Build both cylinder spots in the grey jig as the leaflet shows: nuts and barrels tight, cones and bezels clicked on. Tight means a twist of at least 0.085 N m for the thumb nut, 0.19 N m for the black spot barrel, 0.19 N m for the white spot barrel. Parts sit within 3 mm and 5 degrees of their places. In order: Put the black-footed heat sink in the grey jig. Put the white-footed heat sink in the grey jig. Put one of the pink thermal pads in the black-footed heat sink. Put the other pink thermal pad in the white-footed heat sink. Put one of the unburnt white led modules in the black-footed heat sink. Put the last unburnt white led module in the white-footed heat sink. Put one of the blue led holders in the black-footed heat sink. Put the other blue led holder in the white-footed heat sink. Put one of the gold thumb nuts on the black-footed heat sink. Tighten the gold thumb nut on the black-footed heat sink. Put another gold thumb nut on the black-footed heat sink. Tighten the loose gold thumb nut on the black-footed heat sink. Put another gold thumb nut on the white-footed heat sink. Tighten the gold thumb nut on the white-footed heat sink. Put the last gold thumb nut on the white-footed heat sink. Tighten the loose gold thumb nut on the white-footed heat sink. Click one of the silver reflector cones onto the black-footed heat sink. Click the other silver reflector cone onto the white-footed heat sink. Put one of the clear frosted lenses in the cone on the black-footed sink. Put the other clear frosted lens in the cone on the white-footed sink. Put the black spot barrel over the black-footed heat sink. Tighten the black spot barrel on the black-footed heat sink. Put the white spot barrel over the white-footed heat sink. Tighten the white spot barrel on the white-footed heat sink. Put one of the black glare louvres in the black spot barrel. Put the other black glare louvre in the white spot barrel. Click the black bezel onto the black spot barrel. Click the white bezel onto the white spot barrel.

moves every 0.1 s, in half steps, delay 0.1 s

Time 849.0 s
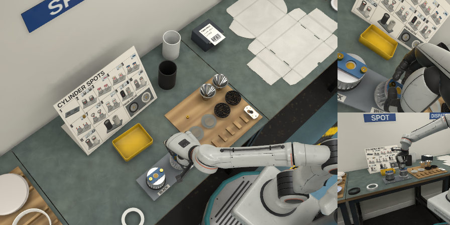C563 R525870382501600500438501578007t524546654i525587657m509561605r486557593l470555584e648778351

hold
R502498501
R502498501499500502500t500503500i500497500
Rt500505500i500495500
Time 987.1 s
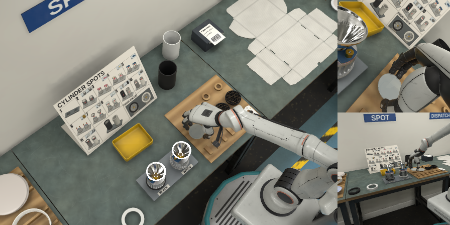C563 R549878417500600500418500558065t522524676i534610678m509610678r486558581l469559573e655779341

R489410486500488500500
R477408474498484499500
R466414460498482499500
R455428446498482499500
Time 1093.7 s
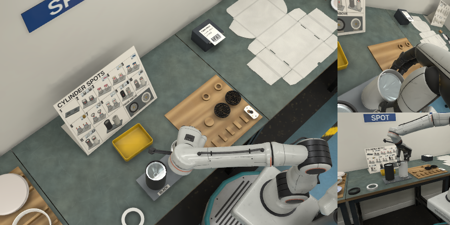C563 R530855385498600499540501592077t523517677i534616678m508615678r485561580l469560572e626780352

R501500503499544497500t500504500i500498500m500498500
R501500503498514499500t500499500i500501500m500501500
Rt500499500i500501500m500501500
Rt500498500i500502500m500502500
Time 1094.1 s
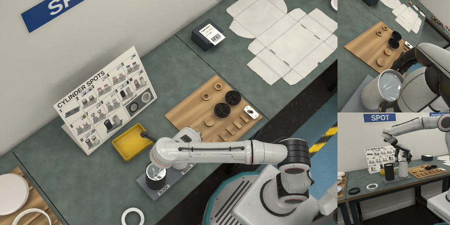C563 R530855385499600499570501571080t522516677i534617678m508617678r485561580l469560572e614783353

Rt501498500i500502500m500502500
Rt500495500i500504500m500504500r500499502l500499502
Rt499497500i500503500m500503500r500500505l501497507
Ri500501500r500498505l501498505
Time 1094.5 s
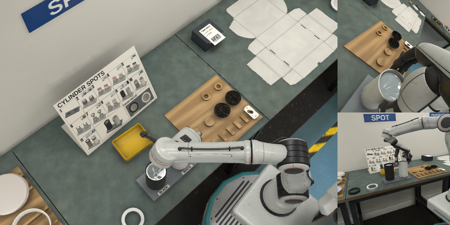C563 R530856385500600499570501571086t523513677i534620678m509620678r485561580l468559573e613783353

Rr500497509l502497505
R504498502500488500500i500499500r500498507l501498504
R504498502500450500500r500499507l501498504
R504496502500416500500r500500503
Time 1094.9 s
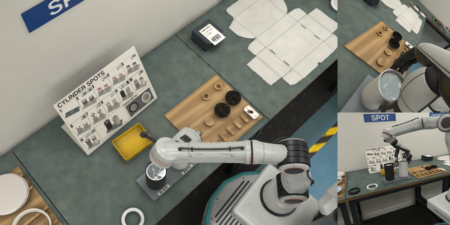C563 R530856385500600499567501574089t522511677i534622678m509621678r486557590l470555581e614783353

R503494499501402503500r500500502l501500502
R503496499501398503500r500500501l500501502
R503496499501400503500
R502496501500402504500
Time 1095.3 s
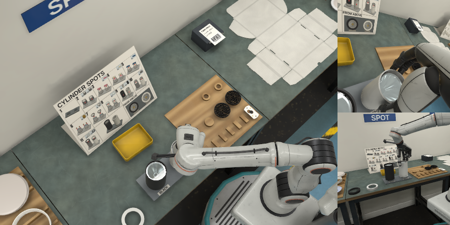C563 R530856386501600499505501600089t522511677i534621678m508621678r486557594l470555584e635778352

R502496501500410504500
R504496502500418504500
R504496502500430504500
R502496501499444506500
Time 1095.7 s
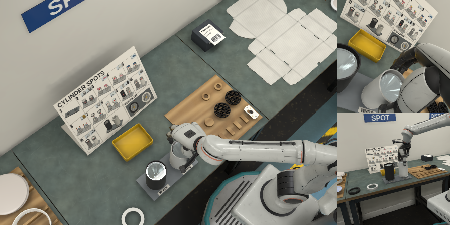C563 R530856386502600500439502579089t522511677i534621678m508621678r486557594l469555585e655779350

R502498501498448504500
R502498501499450502500
R501496503498452504500
R501496503498454504500
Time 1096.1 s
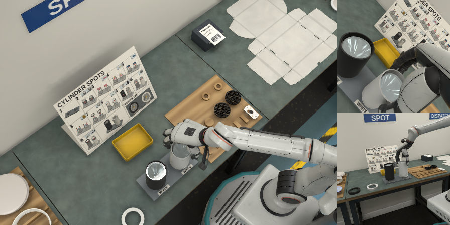C563 R530856385502600500412502547089t522511677i534621678m508621678r486557594l469555585e660780347

R501498503499454502500
R501498503499452502500
R501498503499452502500
R500498500497450501500
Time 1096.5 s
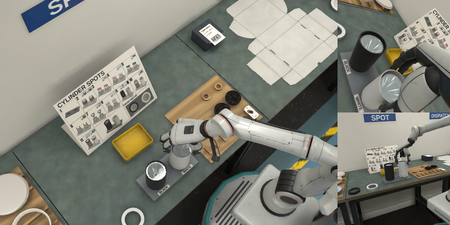C563 R530855385501600500401501511089t522511677i534621678m508621678r486557594l469555585e657780345

R500498500497446501500
R499500502497446501500
R499500502498440499500
R500500500498432499500
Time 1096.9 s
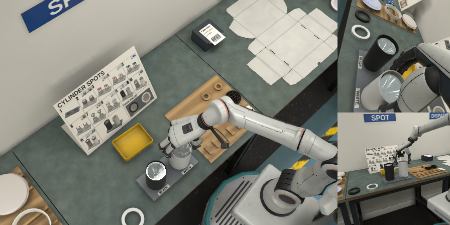C563 R530855385499600500404500472089t522511677i534621678m508621678r486557594l469555585e649779348

R502500501498424499500
R502500501496418498500
R499500502497412496500
R499500502497410496500
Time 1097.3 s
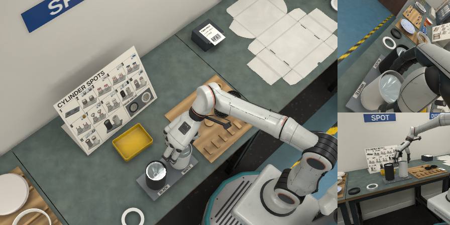C563 R530855385498600501435499424089t522511677i534621678m508621678r486557594l469555585e634779357

R500500500497412496500
R501500498498442495500t500504500i500496500m500496500
R501500498498478495500t500509500i500490500m500490500
Rt500511500i500489500m500489500
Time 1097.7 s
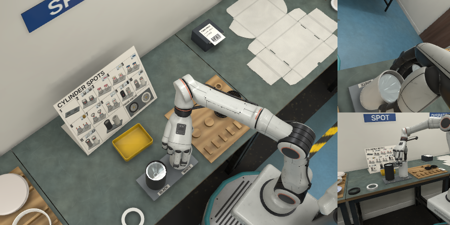C563 R529855385498600500488500401087t522512677i534620678m508620678r486557594l469555585e618783366

Rt500503500i500501500m501500500
Rt500513499i499497500m500499499r500500496l501501497
Rt501523498i499492499m500494498l501501496
R503500499500500500500t501524497i499489499m500491498r500500496
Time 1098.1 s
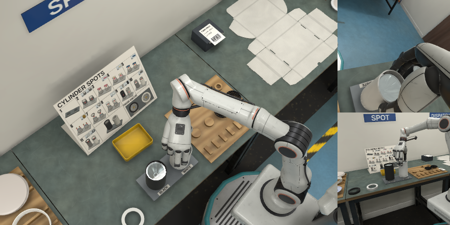C563 R529855385500600499490499401080t522515677i534616678m509616678r486557593l470556584e616783367

Rt502526497i499485499m500486498r500500496l501501496
Rr500500496
Rr500501496l501501497
Rr500501496l500501497
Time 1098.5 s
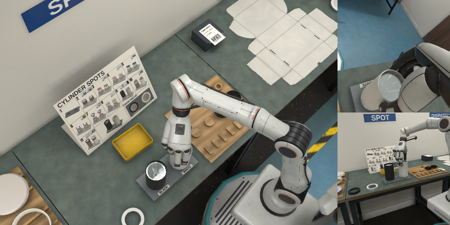C563 R529855385500600499490499401077t522516677i534615678m509614678r486557587l470557578e616783367

R502498501500514500500
R502500501500550500500t502527496m500488497r500501496l500501497
R502500501500580500500
R504498500501590503500r500501497l500501497
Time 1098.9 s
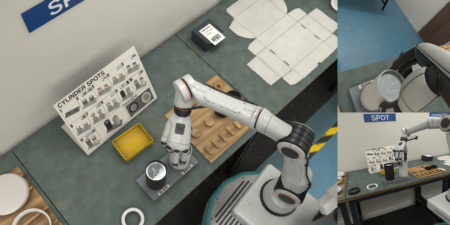C563 R529855385501600499474499403077t522516677i534615678m509614678r486558583l469558575e620782365

R504498500503590504500
R504498502503586504500r499502498
R504498502503578504500
R504498502503570504500
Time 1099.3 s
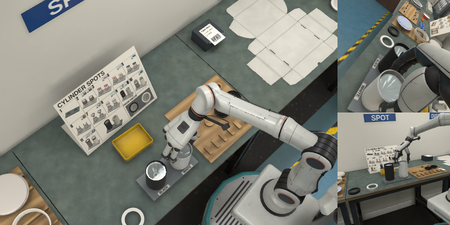C563 R529855385501600498419500441077t522516677i534615678m509614677r486560580l469559572e638778354

R504498502503562504500
R503498499504560502500
R503500499504556500500
R503500499504550502500
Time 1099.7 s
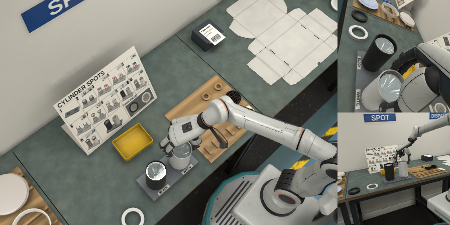C563 R529855385500600498401500486077t521516677i534615678m509614677r486560579l469559572e651779347

R504500500502548501500
R504498500503546499500
R503500499503546499500
R501500498501548498500
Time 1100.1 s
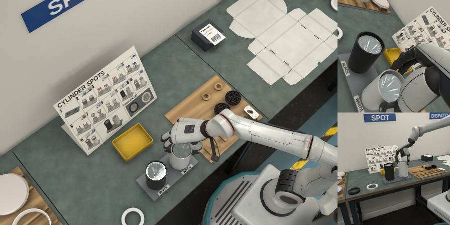C563 R530855386500600499403500524077t521517677i534615678m509614677r486560579l469559572e659780345

R502498501501548498500
R502500501501550498500
R503500499501554498500
R501500498501558498500t504527497i498486498r500501500
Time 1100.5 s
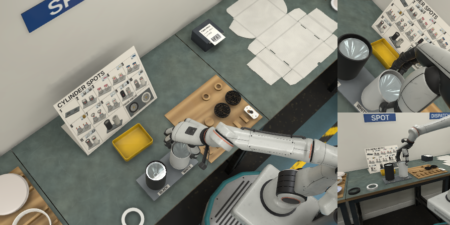C563 R530855386499600499418500558077t521517677i534615678m509614677r486560579l469559572e660780347

R501500498499564497500
R500500500500578496500
R500498500500588496500
R499498497500590496500
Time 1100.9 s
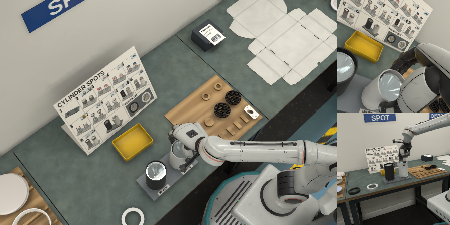C563 R530855386498600499457500590077t523517677i534615678m509614677r486561579l469559572e652779351

R500498500500590496500
R500498500499588497500
R500498500499588497500
R500498500497590496500t501526496
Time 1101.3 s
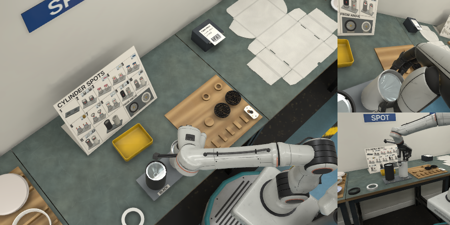C563 R530856385498600500524500597077t523517677i534615678m509614677r486561579l469559572e631779352

R498500499497578496500t500516498i499491499m500493499
R500500500499540497500t500503500i500498500m500499500
R500498500498512499500t500499500i500501500m500501500
Rt501499500i500501500m500501500
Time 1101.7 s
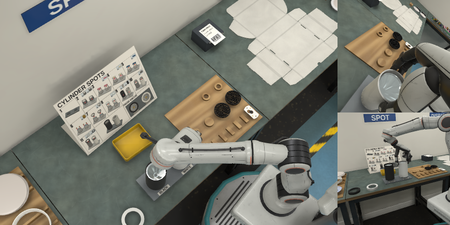C563 R530856385500600500570500572078t522516677i534616678m509615678r486561579l469559572e614783353

Rt501498500i500502500m500501500
Rt501498500i500502500m500502500
Rt500496500i500504500m500504500r500498503l501498503
Rt499497500m500505500r500499505l500498505
Rt499499500i500501500m500503500r500496507l501496505
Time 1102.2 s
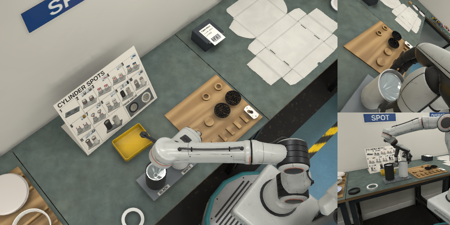C563 R530856385500600499570501571086t523513677i534620678m509619678r486560580l469559573e613783353

Rt499500500r500498508l501498506
R504498502500484500500m500499500r500500505l501500505
R504498502500446500500r500501505l501500505
R504498502500414500500r500500503
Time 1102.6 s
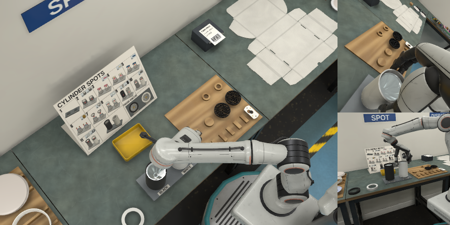C563 R530856385500600499567501575089t522511677i534621678m509622678r486558590l470556580e615782353

R504496500499402502500l500500502
R503496499501398503500r500499502l500500502
R503496499500400504500l500500501
R503496499500402504500
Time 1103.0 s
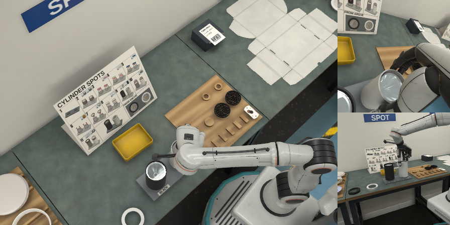C563 R530856386501600499503501600089t522511677i534621678m509621678r486557593l470555584e636778352

R502496501500412504500
R502496501500420504500
R502496501500430504500
R504496502499442506500
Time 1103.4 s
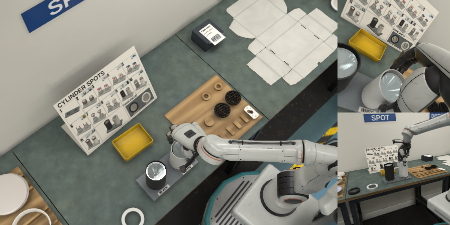C563 R530856385502600499438502579089t522511677i534621678m509621678r486557594l470555585e655779350

R502496501500448504500
R501498503500450504500
R501498503498452504500
R503498504499454502500
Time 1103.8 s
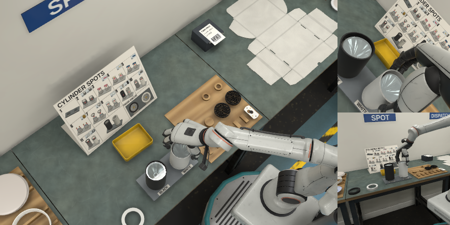C563 R530856385501600500411501546089t522511677i534621678m509621678r486557594l470555585e660780346

R501498503499454502500
R499498502499452502500
R502498501497450501500
R502498501497448501500
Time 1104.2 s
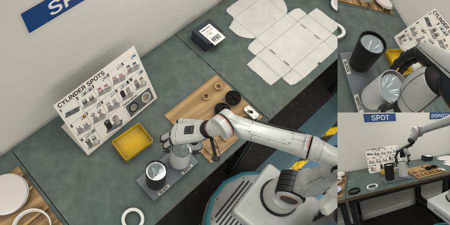C563 R530855385500600500401500511089t522511677i534621678m509621678r486557594l470555585e657780345

R499498502497448501500
R499500502498446499500
R500500500498438499500
R500500500498430499500
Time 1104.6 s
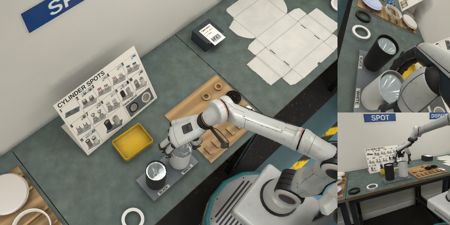C563 R530855385500600500404500471089t522511677i534621678m509621678r486557594l470555585e648778348

R501500503498424499500
R502500501498418499500
R500500500497410496500
R500500500497410496500
